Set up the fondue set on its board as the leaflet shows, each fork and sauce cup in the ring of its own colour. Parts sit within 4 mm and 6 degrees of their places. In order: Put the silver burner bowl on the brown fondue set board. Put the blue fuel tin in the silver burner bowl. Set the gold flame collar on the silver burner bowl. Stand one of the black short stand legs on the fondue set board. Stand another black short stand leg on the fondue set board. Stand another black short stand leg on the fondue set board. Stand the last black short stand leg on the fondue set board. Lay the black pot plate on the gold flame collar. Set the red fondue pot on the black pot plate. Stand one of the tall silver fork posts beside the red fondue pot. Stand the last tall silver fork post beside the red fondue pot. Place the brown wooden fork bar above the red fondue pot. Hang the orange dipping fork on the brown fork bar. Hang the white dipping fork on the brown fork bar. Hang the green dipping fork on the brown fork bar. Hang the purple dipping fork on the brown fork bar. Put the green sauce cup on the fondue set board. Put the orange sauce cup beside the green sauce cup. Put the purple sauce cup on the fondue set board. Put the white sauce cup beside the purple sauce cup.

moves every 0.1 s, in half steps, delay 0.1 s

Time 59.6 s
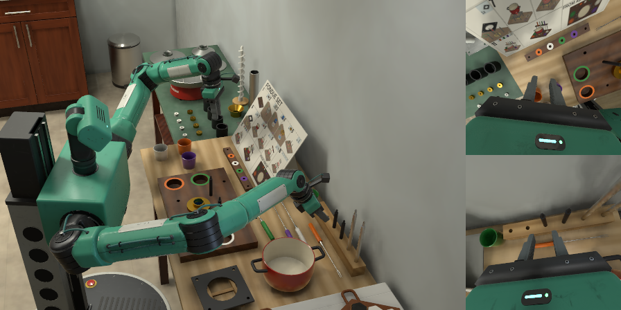C535 R587798587559579517529500404036e489745511 L495771697513599496471500404026e420758748

hold
L498498499
hold
R506502499
R515506498
R529512502
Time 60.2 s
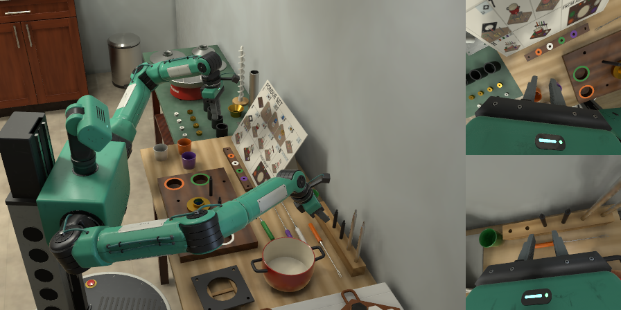C535 R587798586559579517528500404036e489746511 L494771697513599496471500404026e420758748

R543516506498500499500
R540518508
R531514508
R518506505
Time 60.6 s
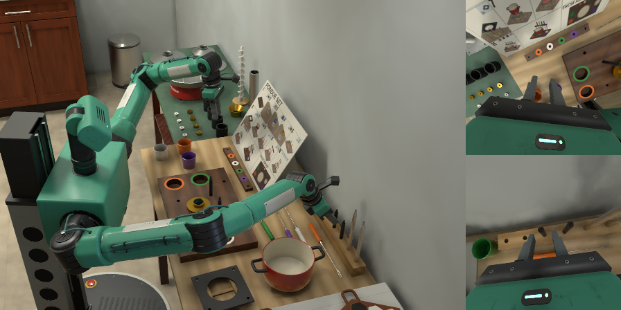C535 R596802588559579517529499404036e492752518 L495771697513599496471500404026e420758748

R509502501
R503500499
hold
hold
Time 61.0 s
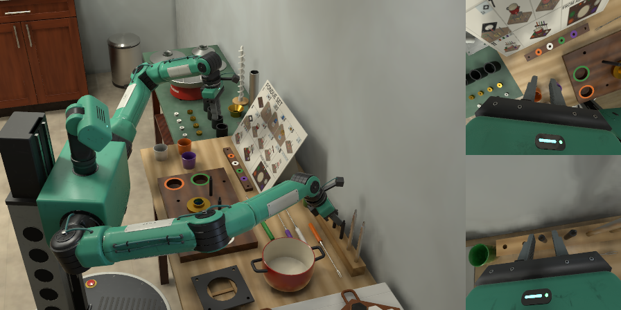C535 R599803589559579517529499404036e493754521 L494771697513599496471500404026e420758748

R497498498500500500464
hold
hold
hold
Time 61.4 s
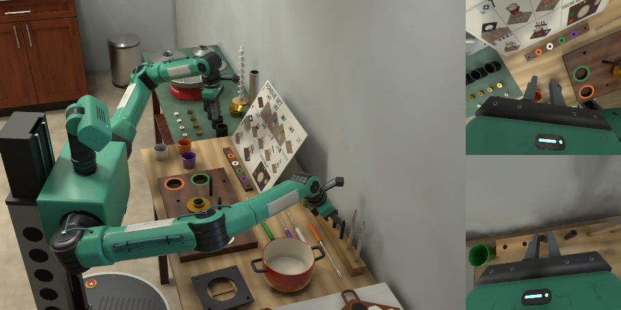C535 R599803589559579517529499404011e493754521 L495771697513599496471500404026e420758748

hold
hold
R498482499
R498466499
R497450498
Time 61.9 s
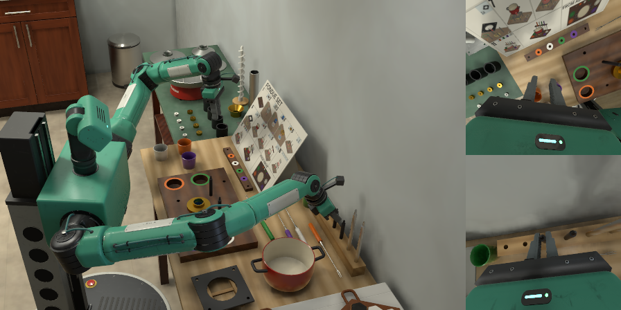C535 R599801589559579516529499404011e493754522 L495771697513599496471500404026e420758748

R493442500
R473436505501498498500
R448438512500494500500
R419454515500494500500
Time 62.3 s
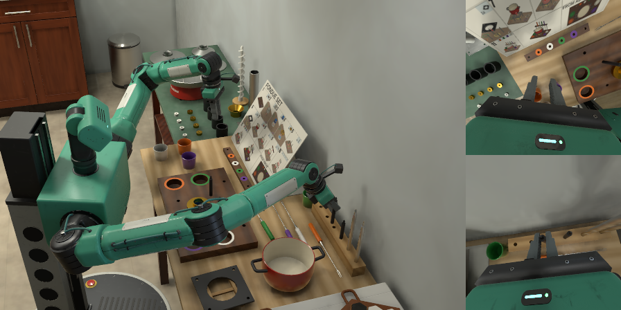C535 R595789590559579517530499405011e492748521 L495771697513599496471500404026e420758748

R401478523500494500500e473450460
R395492524502494501500e473452464
R392498524501494503500
R392498524
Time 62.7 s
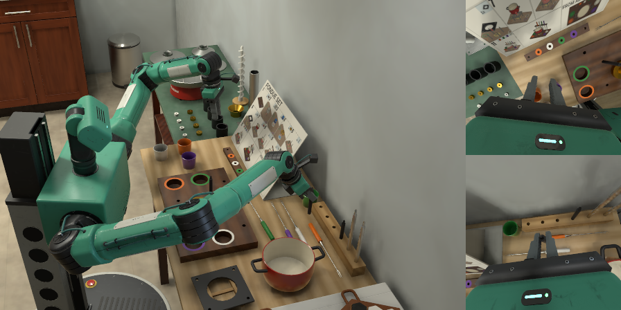C535 R574785595558578520534499406011e486737512 L494771697513599496471500404026e420758748

R392500524500496500500
R392500524500494500500
R392500524501494503500
R394498526501494503500e478468498
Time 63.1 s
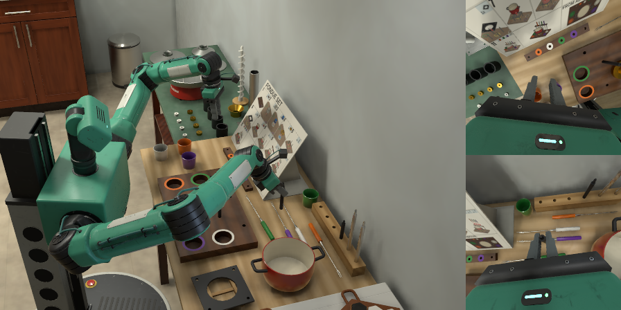C535 R551785601558578523538499407011e480729506 L494771697513599496471500404026e420758748

R393498527500494500500
R392498524500494500500
R392498524499494502500
R395498524e482470514
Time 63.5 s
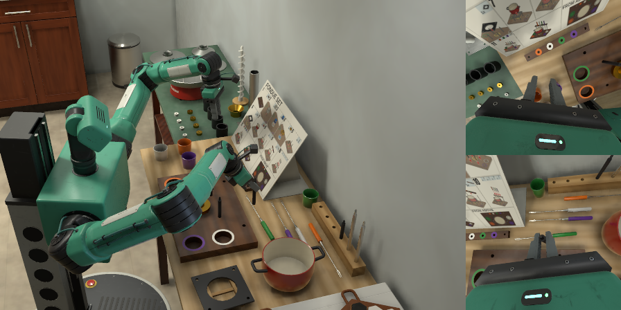C535 R529785607557579525541499409011e475721506 L494771697513599496471500404026e420758748

R394498526502496501500e478468519
R394498526502494501500e480470521
R394498526499494502500e481472526
R392498524499494502500e480470532
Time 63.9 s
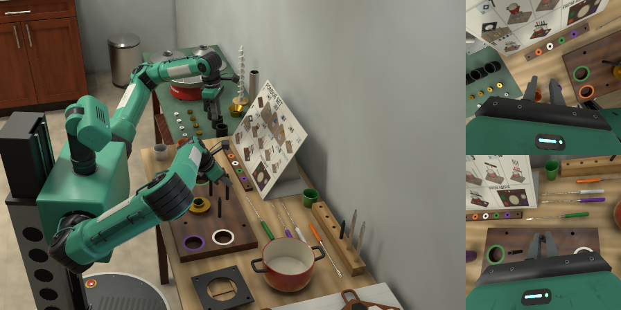C535 R506785613555579527545500411011e470714509 L494771697513599496471500404026e420758748

R394500526500494500500e479472534
R395498524500494500500e478472538
R395500524500494500500e476472542
R397508525502494501500e478476550
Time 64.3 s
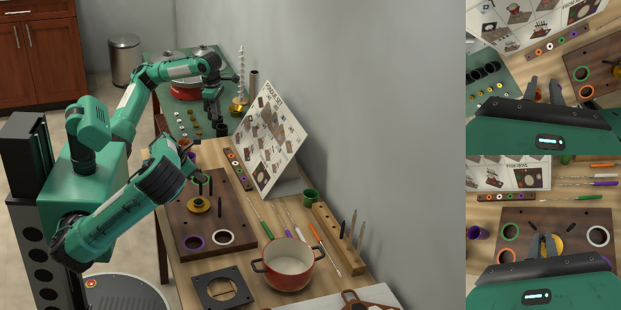C535 R483784619554579529549500413011e464707516 L494771697513599496471500404026e420758748

R402520524500494500500e482482555
R431534516500496500500e492492550
R462544507e505504541
R486536500501498503500e510506525
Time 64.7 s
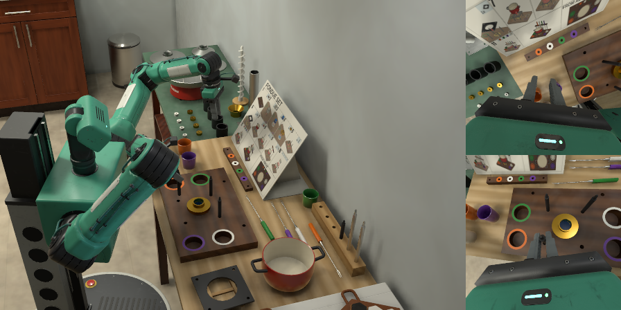C535 R465790624553579531551500414011e460703527 L494771697513599496471500404026e420758748

R494520498e507506511
R497506498
hold
hold
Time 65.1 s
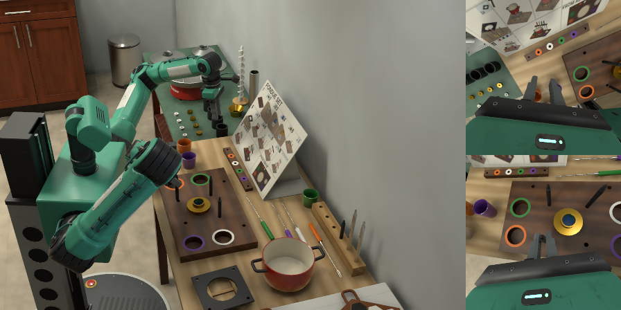C535 R464795624552579532552500415011e461704531 L495771697513599496471500404026e420758748

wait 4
R500502500501500498500
R500506500
R499508502499500497500
R500508504
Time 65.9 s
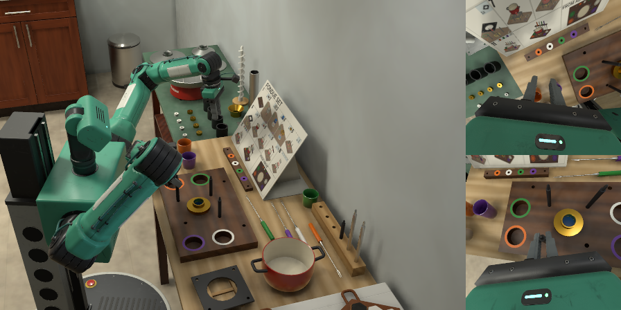C535 R465795624552579532552500415011e461704531 L494771697513599496471500404026e420758748

R501508503
R498508499
R497508498
R498510499
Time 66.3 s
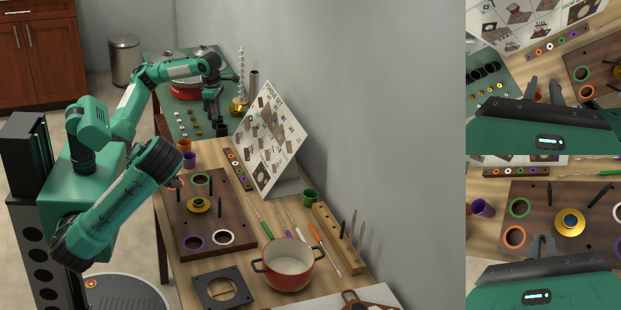C535 R465797625553579532552500415011e462705534 L494771697513599496471500404026e420758748

R498510499
R499510497
R499510497
R499510497
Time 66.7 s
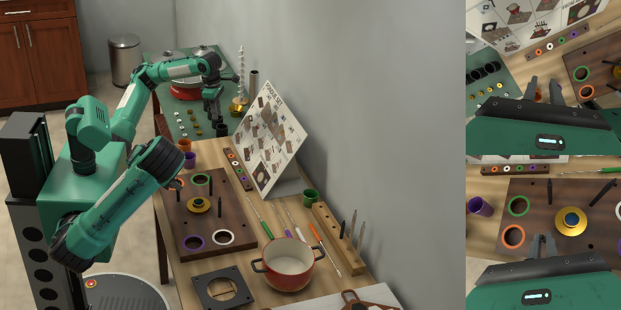C535 R465800625553579532552499415011e463705535 L494771697513599496471500404026e420758748

R498510499
R498508499
R498508499
R499506497
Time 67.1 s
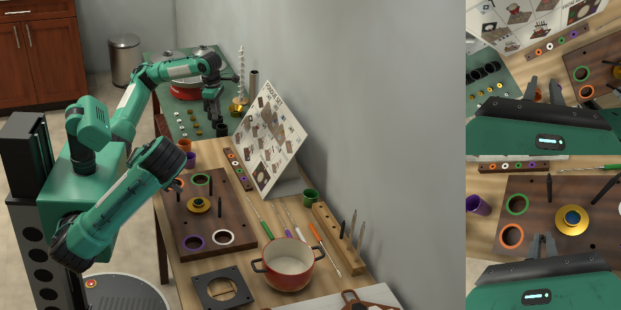C535 R465803625553579532552499415011e464706537 L495771697513599496471500404026e420758748

hold
hold
R498498499
hold
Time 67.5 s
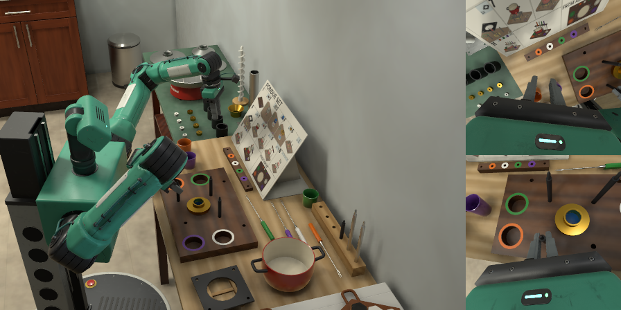C535 R465803625553578532552500415011e464707537 L494771697513599496471500404026e420758748

hold
hold
R499498497501500498515
hold
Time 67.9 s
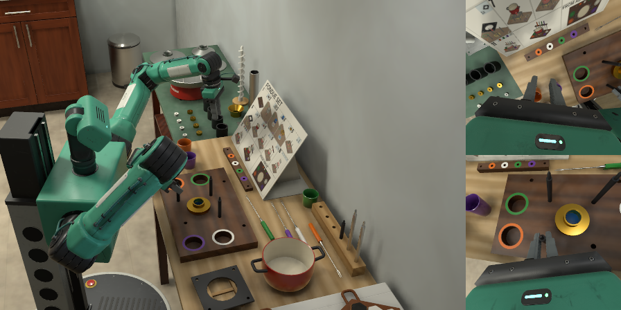C535 R465803625553579532552499415014e464707537 L495771697513599496471500404026e420758748

R498498499500500500500
R498490499
R498474499
R499446497
